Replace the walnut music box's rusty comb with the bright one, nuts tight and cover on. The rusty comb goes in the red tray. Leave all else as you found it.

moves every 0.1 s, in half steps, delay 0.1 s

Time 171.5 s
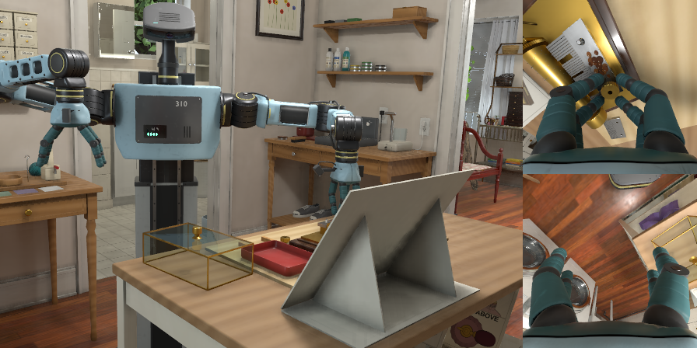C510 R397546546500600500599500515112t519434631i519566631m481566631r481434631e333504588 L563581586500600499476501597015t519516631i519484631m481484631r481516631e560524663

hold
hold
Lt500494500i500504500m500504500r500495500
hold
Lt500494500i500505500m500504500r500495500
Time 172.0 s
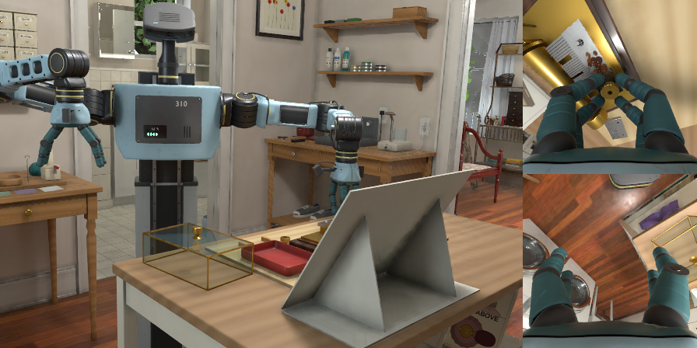C510 R397546546500600500599500515112t519434631i519566631m481566631r481434631e333504588 L563581586500600499476501597011t519513631i519486631m481486631r481514631e560524663

Lt500494500i500505500m500504500r500495500
Lt500494500i500505500m500504500r500495500
Li500505500m500504500r500495500
L500498500500498500500i500505500m500505500r500495500
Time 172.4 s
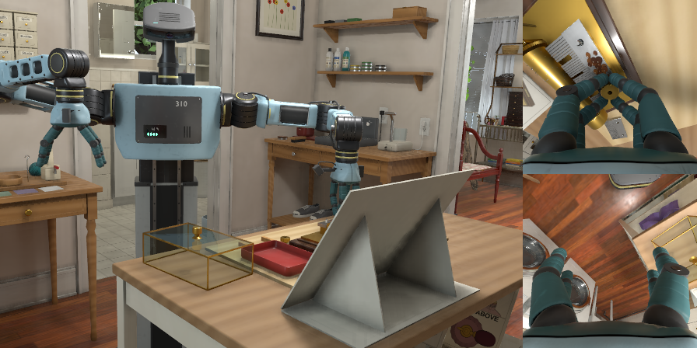C510 R397546546500600500599500515112t519434631i519566631m481566631r481434631e333504588 L563581586500600499476501597000t519506632i519491631m481490631r481508631e560524663

L500498500500496500500m500505500r500500499
L498498500500490500500t500496498i500504498m500503499r500496498
L498498502500480500500t500492496i500509495m500507496r500491495
L498498502500454500500i500510495m500508496r500489496
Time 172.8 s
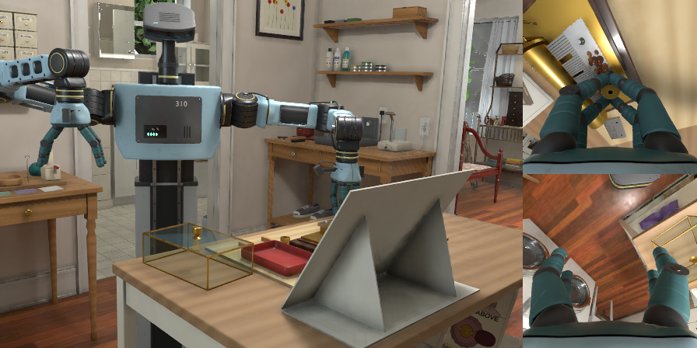C510 R397546546500600500599500515112t519434631i519566631m481566631r481434631e333504587 L563581586500600500472500596000t519505631i519493631m481494631r481507631e560524663

L498498502500416500500
L498498500500384500500
L498498500500364500500t500492497i500511495m500509496r500489495
L498500502500358500500t500490496i500513494m500511495r500487494
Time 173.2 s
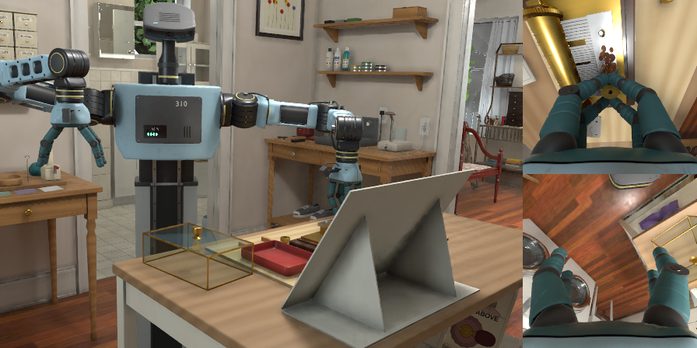C510 R397546546500600500599500515112t519434631i519566631m481566631r481434631e333504587 L563581586500600500433500575000t519505631i519493631m481493631r481505631e560524662

L496500503500356500500t500489495i500515493m500514493r500486493
L496498503498354500500t499488494i500517492m500515492r500484492
L496498501498354500500i500518491m500517491r500483491
L498498500498354500500t500488493i500519490r500483490
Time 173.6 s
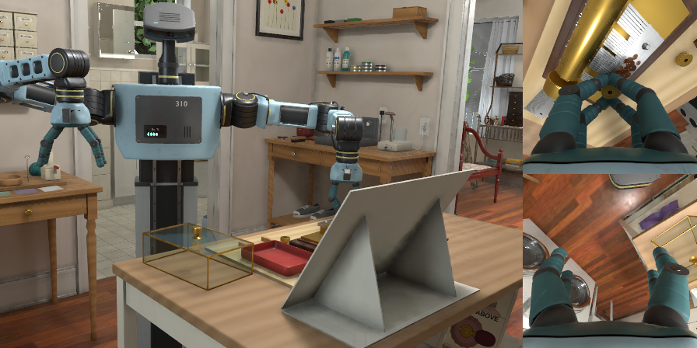C510 R397546546500600500599500515112t519434631i519566631m481566631r481434631e333504587 L563581586500600500400500494000t519504631i519493631m481493631r481504631e560525663

L498498500500354500500
L498498500500354500500i500520489m500518490r500483490
L498498500500354500500
L498498500500356500500
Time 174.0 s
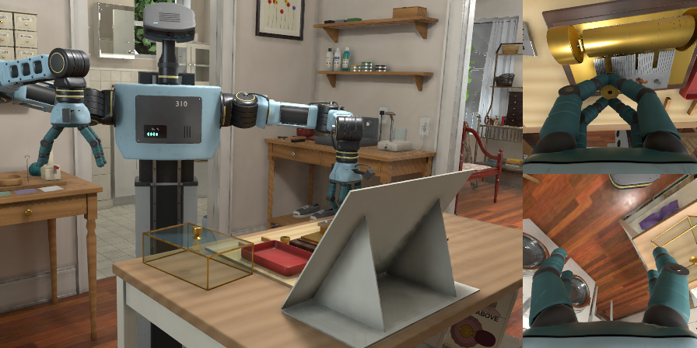C510 R397546547500600500599500515112t519434631i519566631m481566631r481434631e333504587 L563581586500600500435500424000t519504631i519493631m481493631r481504630e560525662

L498498500500356500500
L498498500500354500500
L498498500500354500500
L498498500500354500500
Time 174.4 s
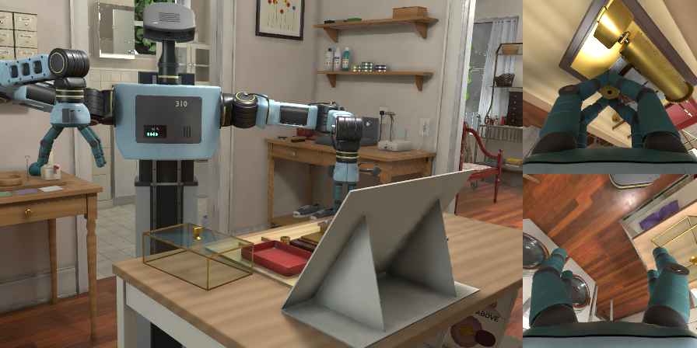C510 R397546546500600500599500515112t519434631i519566631m481566631r481434631e333504587 L563581586500600500499500400000t519504631i519493631m481493631r481504630e560525662

L498498500500354500500e502496498
L498498500500354500500
L498498502500354500500
L498498502500354500500
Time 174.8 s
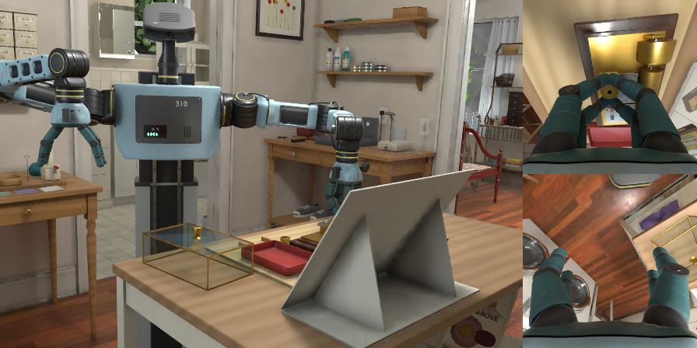C510 R397546546500600500599500515112t519434631i519566631m481566631r481434631e333504587 L563581586500600500579500438000t519504631i519493631m481493631r481504631e560525662

L498500502500354500500
L498500502500356500500
L498500502500356500500
L498498500498356500500
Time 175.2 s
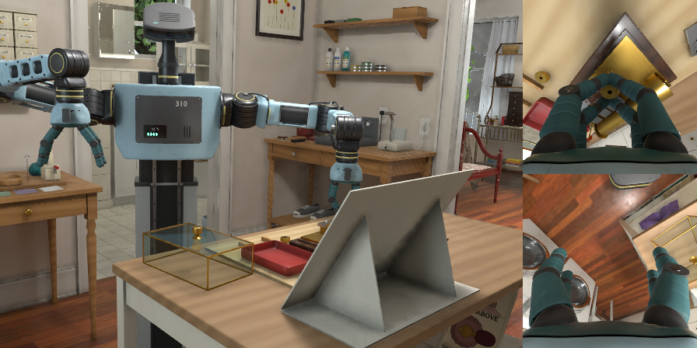C510 R397546546500600500599500515112t519434631i519566631m481566631r481434631e333504588 L563581586500600500600500504000t519504631i519493631m481493631r481504631e560525662

L498498500498354500500
L498498500498354500500
L498498502500354500500
L498496502500378502500
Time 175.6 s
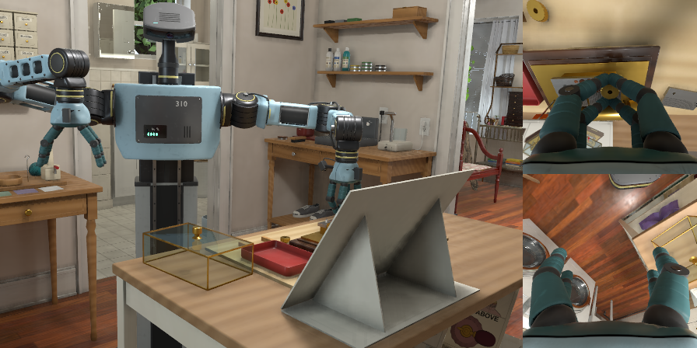C510 R397546546500600500599500515112t519434631i519566631m481566631r481434631e333504587 L563581586501600500559500581000t519504631i519493631m481493631r481504631e560525663

L498490502500422500500
L498484502500462500500
L498476502
L498472502
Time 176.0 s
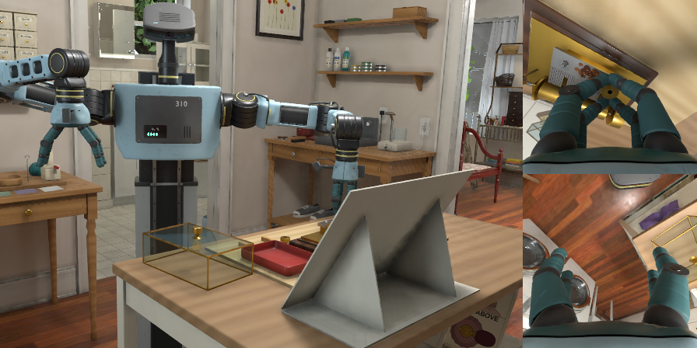C510 R397546546500600500599500515112t519434631i519566631m481566631r481434631e333504587 L563580586500600500529500596000t519504631i519493631m481493631r481504631e560525662

L498470500
L498476502
L498484500
hold
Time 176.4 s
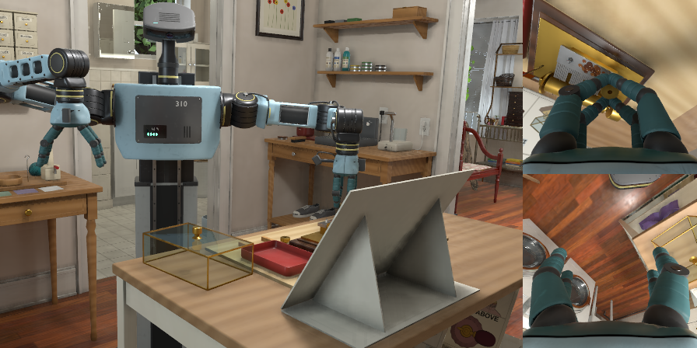C510 R397546546500600500599500515112t519434631i519566631m481566631r481434631e333504588 L563576586500600500528500596000t519504631i519493631m481493631r481504631e560524662

hold
hold
L487502506500508500500
L472508513500516500500
L445518523500534500500
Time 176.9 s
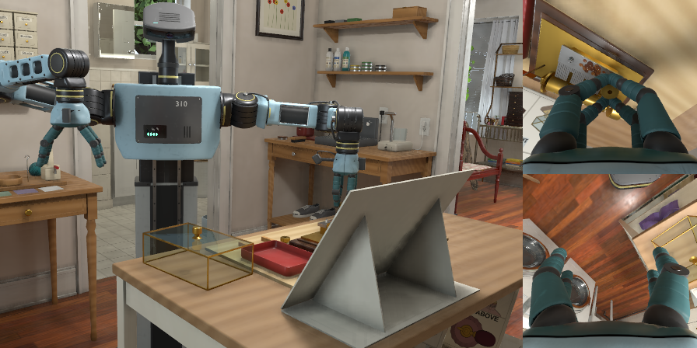C510 R397546546500600500599500515112t519434631i519566631m481566631r481434631e333504588 L563575586500600500530500595000t519504631i519493631m481493631r481504631e560524663

L418528531500550500500
L399546538500562500500
L391562539500566502500
L406582535500558502500
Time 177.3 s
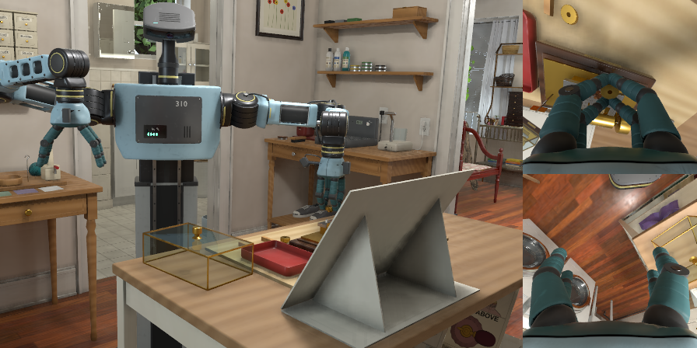C510 R397546546500600500599500515112t519434631i519566631m481566631r481434631e333504588 L552580589501600500550500587000t519504631i519493631m481493631r481504631e560524666

L427594527500544502500
L456586519500526502500
L477568510
L491546505
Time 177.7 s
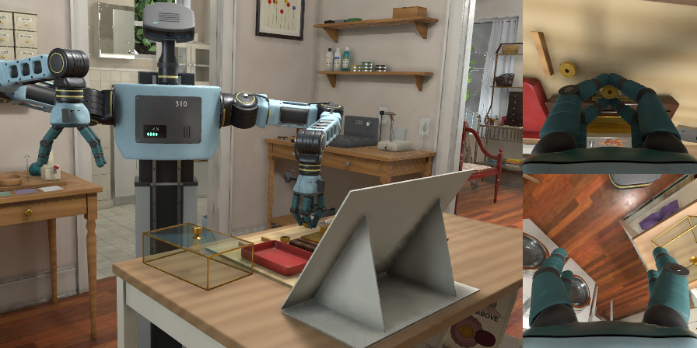C510 R397546546500600500599500515112t519434631i519566631m481566631r481434631e333504587 L539595594501600500572500570000t519504631i519493631m481493631r481504631e560526666

L496530503
L498518502
L498508502
hold
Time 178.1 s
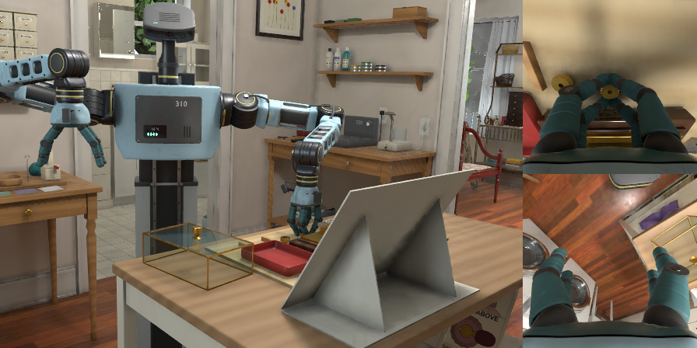C510 R397546546500600500599500515112t519434631i519566631m481566631r481434631e333504587 L539600594500600500573500569000t519504631i519493631m481493631r481504631e560527666

hold
Lt499488495m500497500r500503500
hold
Lm500497500r500503500
Lt500488494m500497500r500503500
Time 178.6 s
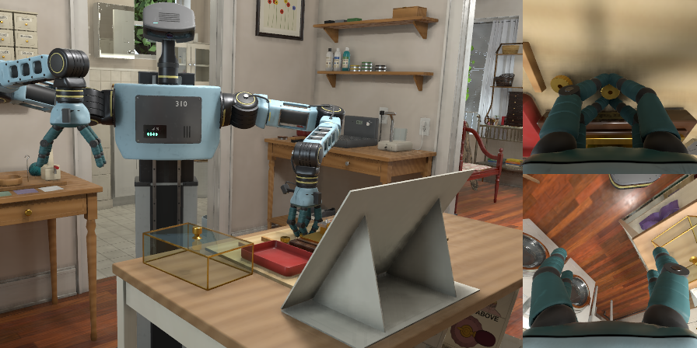C510 R397546546500600500599500515112t519434631i519566631m481566631r481434631e333504587 L539600594500600500573500569000t519504631i519493631m481491631r481506631e560527666

Lm500496500r500503500
Lm500496500r500503500
Lm500496501r500503500
Lm500495501r500503500
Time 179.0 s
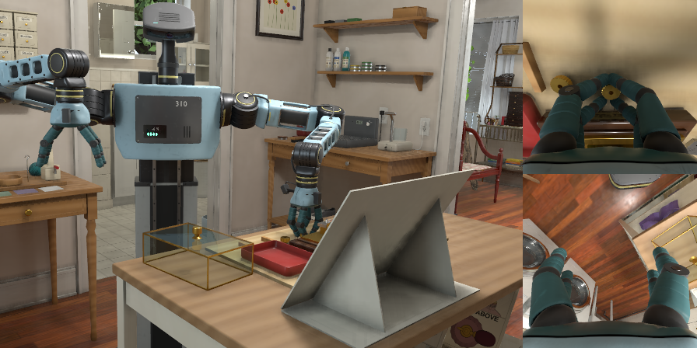C510 R397546546500600500599500515112t519434631i519566631m481566631r481434631e333504587 L539600594500600500572500569000t519504631i519493631m481488631r481508630e560527666

Lm500495501r500503500
Lm500496500r500503500
Lm500496500r500503500
Lm500495500r500504500
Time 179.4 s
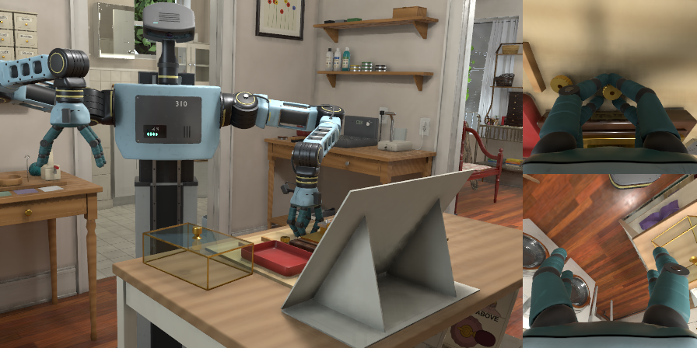C510 R397546546500600500599500515112t519434631i519566631m481566631r481434631e333504587 L539600594500600500572500569000t519504631i519493631m481482632r481512630e560527666

Lm500495500r500504500
Lm500495500r500505501
Lm500495500r500506501
L500494502t500516500i500485500m500502500
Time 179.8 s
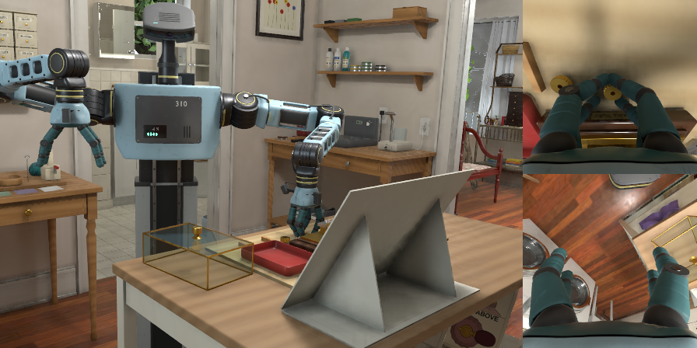C510 R397546546500600500599500515112t519434631i519566631m481566631r481434631e333504587 L539600595500600500572500569000t519504631i519493631m481476632r481517631e560527666

L500484502t500530500i500473500m500491499r500515500
L500466502t500537500i500462500m500480499r500526500
L498446500t500540500i500459500m500468500r500534500
L507426493t500536500i500462500m500465500r500536500
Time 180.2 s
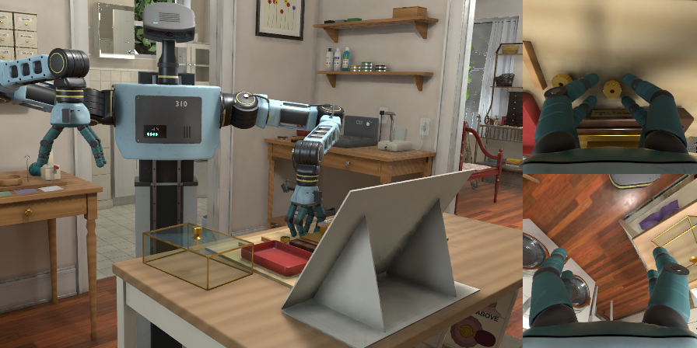C510 R397546546500600500599500515112t519434631i519566631m481566631r481434631e333504587 L539598595500600500572500569043t519530632i519471632m481469631r481530631e560526666

L521410481t500524499i500474499r500525499
L543410465i500487499
L564422445500498500500i500496499e502500461
L579444435e500506445
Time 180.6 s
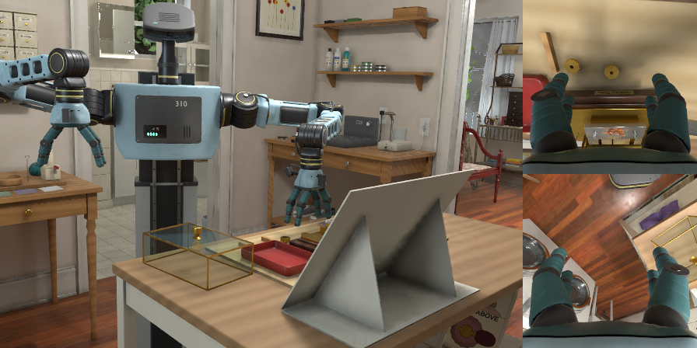C510 R397546547500600500599500515112t519434631i519566631m481566631r481434631e333504587 L543584591500600500572500569112t519566631i519434631m481434631r481565631e560525665

L582462431500496500500
L572478442
L554488455500498498500
L534494472
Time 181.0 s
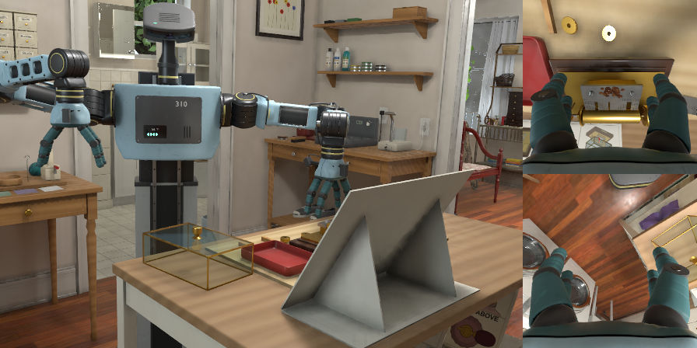C510 R397546546500600500599500515112t519434631i519566631m481566631r481434631e333504587 L554578581499600500571500570112t519566631i519434631m481433631r481566631e560526658

hold
hold
L502498500
hold
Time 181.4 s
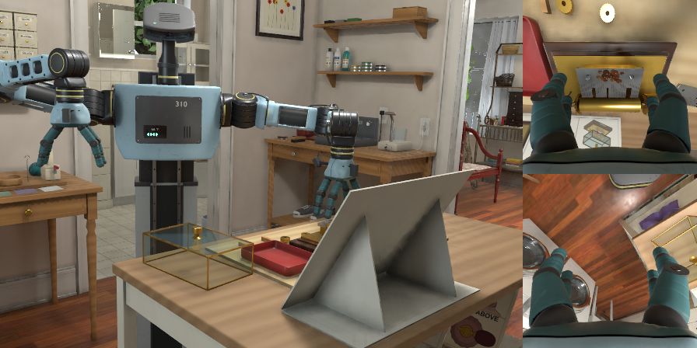C510 R397546546500600500599500515112t519434631i519566631m481566631r481434631e333504588 L559577578500600500571500570112t519566631i519434631m481433631r481566631e560526654

hold
L500508502
L500518500500498500500
L502530500
L500536500
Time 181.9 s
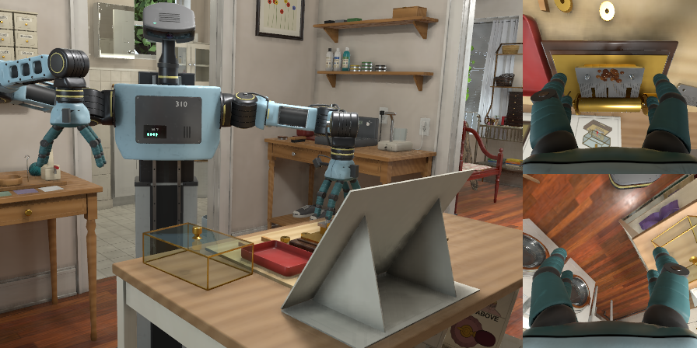C510 R397546546500600500599500515112t519434631i519566631m481566631r481434631e333504588 L559579577500600500571500571112t519566631i519434631m481433631r481566631e559527654

L500536502
L498530502
L498518502
hold
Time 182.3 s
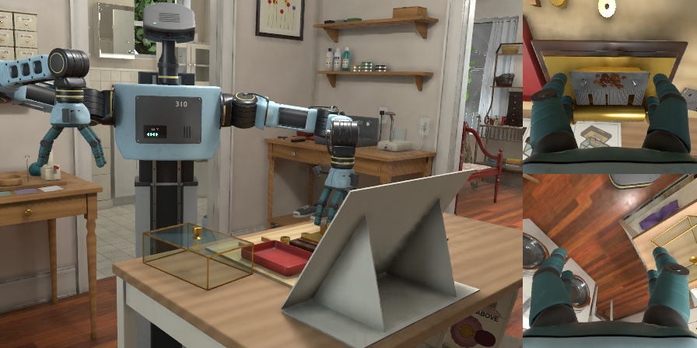C510 R397546546500600500599500515112t519434631i519566631m481566631r481434631e333504588 L559585577500600500571500571112t519566631i519434631m481433631r481566631e559528654

hold
hold
hold
Lt500489500i500510500m500511500r500495500
hold
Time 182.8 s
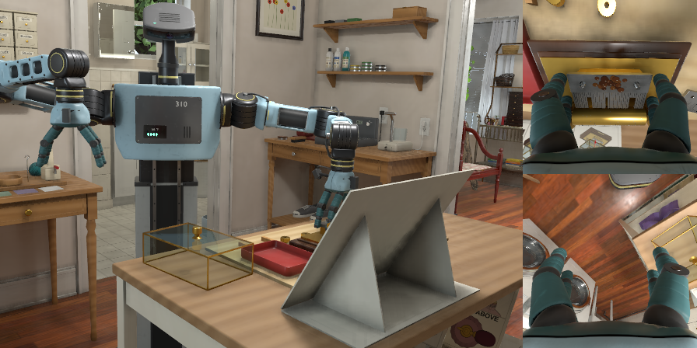C510 R397546546500600500599500515112t519434631i519566631m481566631r481434631e333504588 L559585577500600500571500571112t519566631i519435631m481434631r481565631e559528654

Lt500496500i500504500r500495500
Lt500503501i500498501m500497500r500495500
Lt500493502i500508502m500506502r500495502
Lt500485502i500519503m500518503r500485503
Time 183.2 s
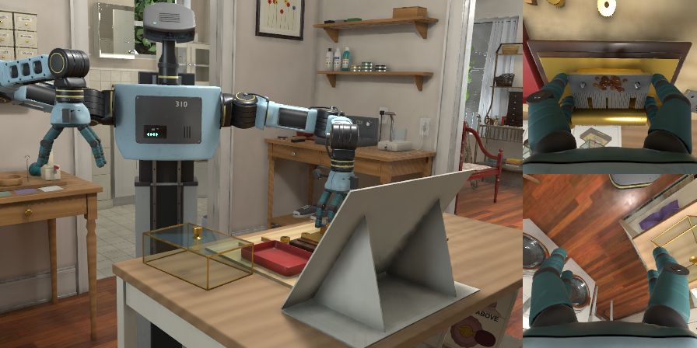C510 R397546546500600500599500515112t519434631i519566631m481566631r481434631e333504588 L559585577500600500570500571108t519562631i519437631m481438631r481561631e559528654

Lt500479502i500530503m500529503r500473504
Lt500479502i500532503m500531503r500470503
Lm500530503r500471503
hold
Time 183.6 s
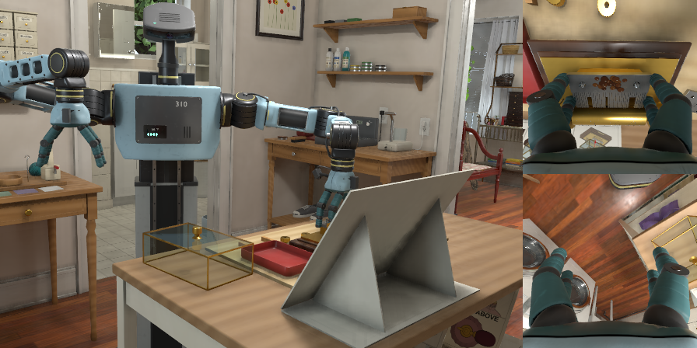C510 R397546546500600500599500515112t519434631i519566631m481566631r481434631e333504588 L559585577500600500571500571104t519560631i519439631m481440631r481559632e559528654

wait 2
L498494502
L498486502
L498478502
L498470502
L496462501500502500500
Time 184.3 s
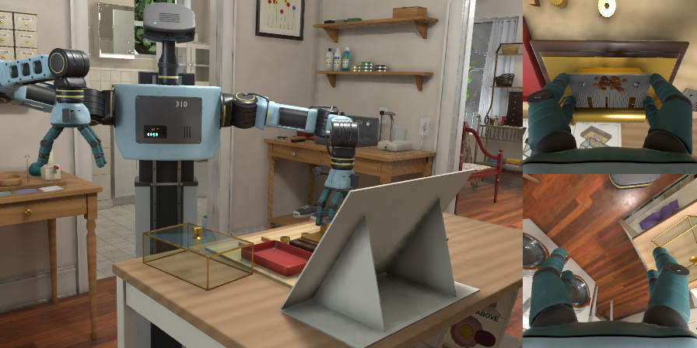C510 R397546546500600500599500515112t519434631i519566631m481566631r481434631e333504588 L559584577500600500571500571104t519560631i519439631m481440631r481559632e559528654

L494454499500504500500
L482450487500520500500
L463448471500544500500
L445456458500566500500
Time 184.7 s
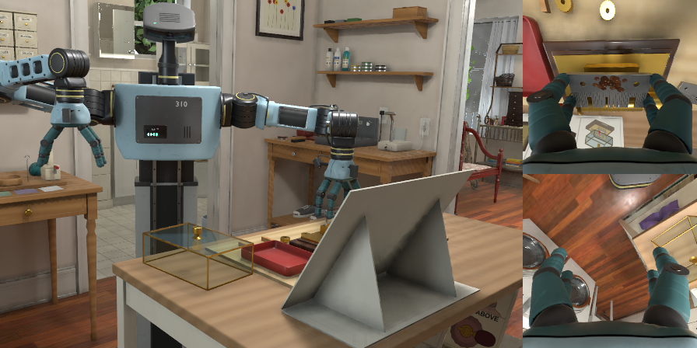C510 R397546546500600500599500515112t519434631i519566631m481566631r481434631e333504588 L558577576500600500574500567104t519560631i519439631m481440631r481559632e559527654

L433466448500580500500
L426480443500588500500
L426488441500590500500
L424494443500590500500
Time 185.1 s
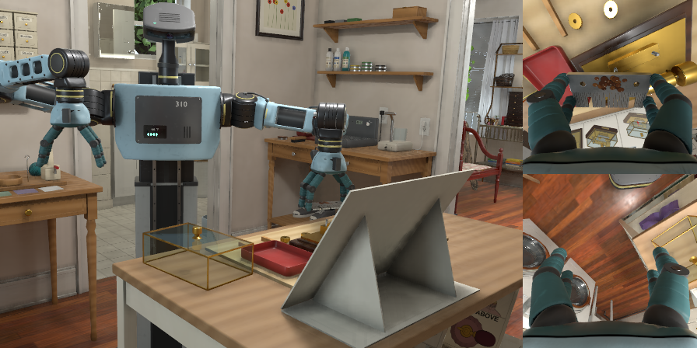C510 R397546546500600500599500515112t519434631i519566631m481566631r481434631e333504588 L548572568500600500596500529104t519560631i519439631m481440631r481559632e557528645

L424496443498590500500t499479503r500473503e471502430
L424498443498590500500e467502428
L424502441498592500500e463502429
L424512441498592500500e459506430
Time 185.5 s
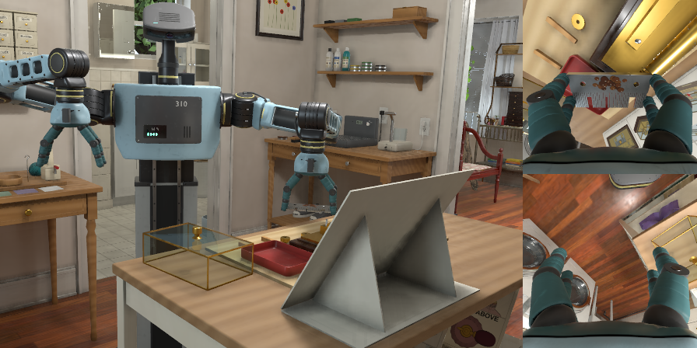C510 R397546546500600500599500515112t519434631i519566631m481566631r481434631e333504588 L536572558500600500598500479104t519560631i519439631m481440631r481559632e553529634

L424528443498590498500e458508436
L433552450498580498500
L447578460498564498500
L463586473500544500500
